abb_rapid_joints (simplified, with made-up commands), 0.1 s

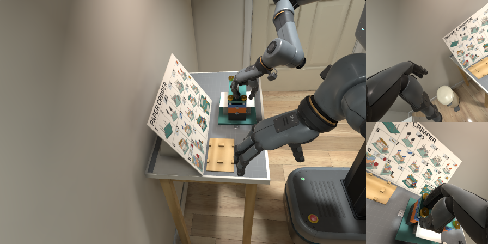R joints 57 45 -83 122 24 -92 110, 496 -43 943, 2 0 -100, 96 -29 2, 34, tips 16 21 123, 26 71 125, 6 71 125, -13 42 60. L joints -25 87 38 105 -92 67 -172, 479 427 1158, 0 0 -100, -100 -1 0, 96, tips 17 13 122, 29 -106 123, 6 -107 125, -18 -107 121. Torso joints 728. Base. Camera 563 774 1609, 17 -70 -69, -99 -10 -14
T_ROB_R: MoveAbsJ [56.6,45.3,-83.3,122.0,23.6,-92.1,109.7], v10, fine, tool0;
T_ROB_R: g_MoveTo 33.5;
T_ROB_R: Set_thumb [16.3,21.3,123.1];
T_ROB_R: Set_index [25.7,71.3,124.6];
T_ROB_R: Set_middle [5.6,71.3,124.8];
T_ROB_R: Set_ring [-13.4,42.1,60.5];
T_ROB_L: MoveAbsJ [-25.2,87.4,37.8,104.7,-91.8,67.0,-172.2], v10, fine, tool0;
T_ROB_L: g_MoveTo 96.0;
T_ROB_L: Set_thumb [16.9,12.7,122.0];
T_ROB_L: Set_index [29.1,-106.0,123.5];
T_ROB_L: Set_middle [5.6,-106.9,124.6];
T_ROB_L: Set_ring [-18.0,-107.0,121.0];
Set_torso [728.2];
Set_base [0.0,0.0,0.0];

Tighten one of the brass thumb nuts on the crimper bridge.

T_ROB_R: MoveAbsJ [56.7,45.4,-83.1,122.2,23.9,-92.1,109.5], v10, fine, tool0;
T_ROB_R: g_MoveTo 34.2;
T_ROB_R: Set_thumb [16.3,21.5,123.1];
T_ROB_R: Set_index [25.4,72.4,124.5];
T_ROB_R: Set_middle [5.6,71.8,124.8];
T_ROB_R: Set_ring [-13.4,41.1,65.5];
